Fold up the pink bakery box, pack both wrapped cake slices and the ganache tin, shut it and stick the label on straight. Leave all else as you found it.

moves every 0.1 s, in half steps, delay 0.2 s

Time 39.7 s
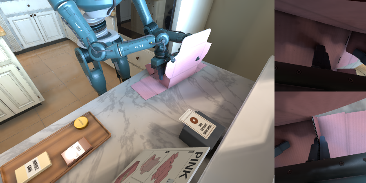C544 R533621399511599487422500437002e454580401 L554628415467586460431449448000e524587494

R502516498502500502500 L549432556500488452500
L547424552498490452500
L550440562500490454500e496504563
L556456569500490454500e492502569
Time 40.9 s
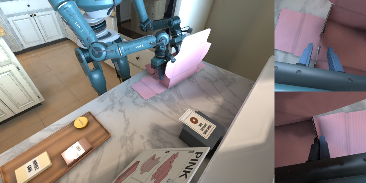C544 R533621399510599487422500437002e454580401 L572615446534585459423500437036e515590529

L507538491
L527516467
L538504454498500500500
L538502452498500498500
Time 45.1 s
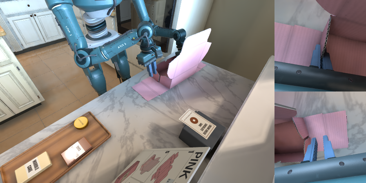C544 R517607387523597497425516436011e436585392 L583626432535582455422499437003e519591517

R425548449509498487500 L500434498
R451572464505500491500 L500456500
R480590484 L500482500
R513568509
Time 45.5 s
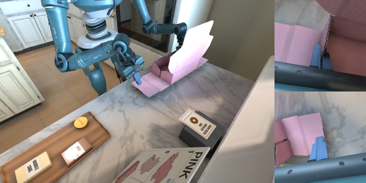C544 R500613375533594506428529437000e414588389 L582616432536582456422500437003e521590517

R530530525
R528502522500500500500
R511500509
hold
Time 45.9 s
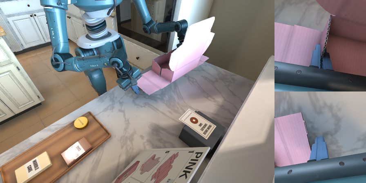C544 R500626376535593506428531438000e411590393 L582613432536582456422500437003e522590516

hold
R502498502 L500518500
R504496504 L500538500
R509490507 L498550500
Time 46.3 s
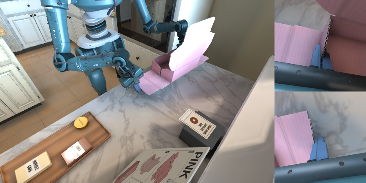C544 R502626377535594506428531438000e412590394 L582613432536582456422500437003e522590516

R515482513 L498548500
R528460524 L498542500
R541440534500500500525 L498536500
R550428542 L498522498
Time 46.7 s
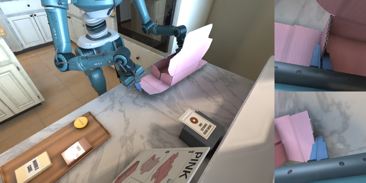C544 R503624378535594506428531438000e414590394 L582622433536582456422500437003e520591517

R552432541500500502540
R547444536493500509540
R543458532486502517532
R545472536482504522500
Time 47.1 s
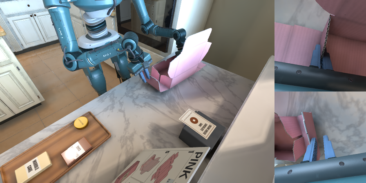C544 R512611386534594506428530438021e426589394 L582626432535582455422498437003e519591517

R552482541482504524500 L500508500500500498500
R550492540484502524500
R543498536486502519500
R541512532491502511500
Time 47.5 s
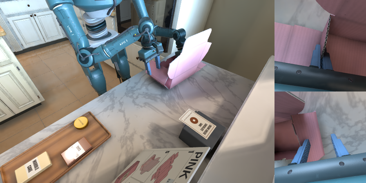C544 R522604394520598494424512437053e444583395 L582626432536582456422500437003e519591517

R539528531496500504500
R532540523
R522542516500500498500
R512544505491500493500
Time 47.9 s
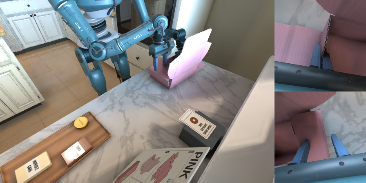C544 R531606401511598486422500437053e455579400 L582626432535582456422500437003e519591517

R508546495483500486500
R509548489476500480500
R509556485472500478500
R507560485472502480500e464520497
